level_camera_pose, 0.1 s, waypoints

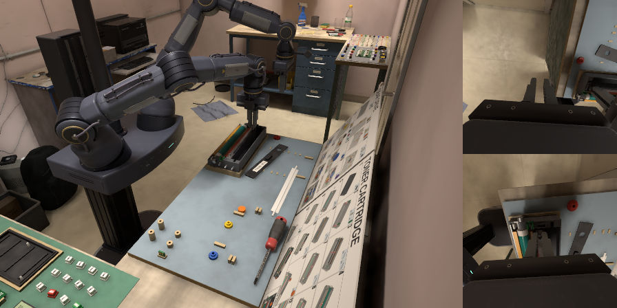R 68 548 1034, 0 100 0, 91 0 -42, 8. L 199 469 1187, 0 100 0, -41 0 -91, 14. Base. Camera 636, -1 55 83, 100 2 0
R517637509500600500591500458008 L550617547500600500459500409014 B500500500

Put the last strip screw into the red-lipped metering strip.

R517637509499600500590500457000 L550617547500600500458500409015 B500501500
